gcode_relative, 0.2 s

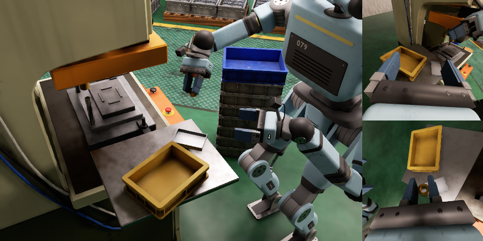R 667 -40 1266, 56 49 -67, 52 -84 -18, 25. L 620 178 1255, 72 -69 -7, -70 -71 -6, 94. Camera 1164 782 1940, -37 -67 -65, -87 49 0

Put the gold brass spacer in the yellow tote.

T1 G91 G1 X32.9 Y26.7 Z-19.6 A-1.5 B-1.0 C1.3 S0.6
T2 G91 G1 X0.0 Y-0.1 Z0.0
